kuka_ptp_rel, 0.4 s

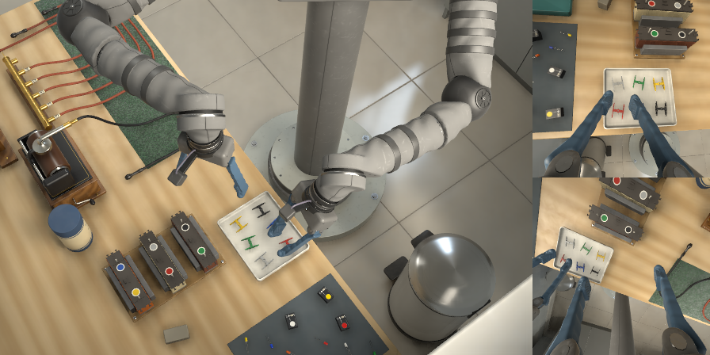R joints 69 57 -70 111 121 -119 114, 483 -296 931, 0 0 -100, -38 -92 0, 124. L joints 54 3 -63 75 76 -83 17, 586 -152 833, 20 -46 -87, -91 -41 0, 33. Camera 1076 -195 2090, -46 1 -89, 1 100 0

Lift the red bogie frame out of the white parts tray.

L: PTP_REL {A1 -0.99, A2 -0.23, A3 -0.24, A4 -1.54, A5 -0.94, A6 1.92, A7 -2.37}
